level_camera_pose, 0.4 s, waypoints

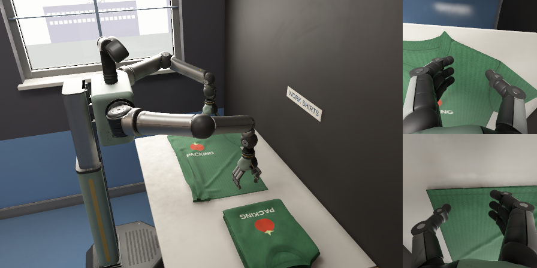R 194 1020 1321, 0 100 -1, -96 0 -27, 75, tips 0 -47 145, 23 45 147, 0 46 147, -23 46 147. L 32 1018 1907, 0 100 0, 96 0 26, 61, tips 0 40 145, 23 -38 147, 0 -38 147, -23 -38 147. Base. Camera 1874, -1 49 87, 100 2 0
R548755580500600499404500473075t500500500i500500500m500500500r500500500 L508754727500600500596500526061t500500500i500500500m500500500r500500500 B500500500

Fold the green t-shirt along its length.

R550757581500600499404500473076 L510756727500600500596500526061
